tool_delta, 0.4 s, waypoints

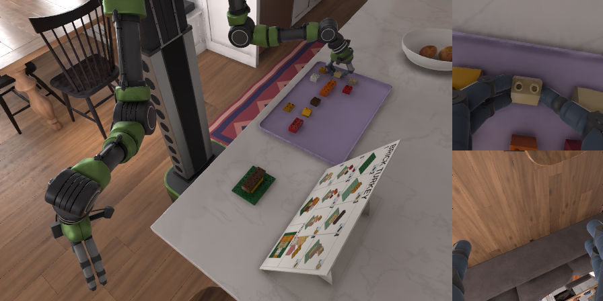R -382 689 228, -4 88 -48, 70 -32 -64, 126, tips 0 -75 146, 12 74 147, -12 74 147. L 447 850 1097, 15 97 21, 82 0 -57, 28, tips 0 21 142, 12 -24 145, -12 -25 145. Base. Camera 872, -5 78 62, 100 7 0

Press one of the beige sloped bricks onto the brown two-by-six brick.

R500500500i500500500m500500500 L501499495500500500484t500491498i500510498m500509499 B500500500
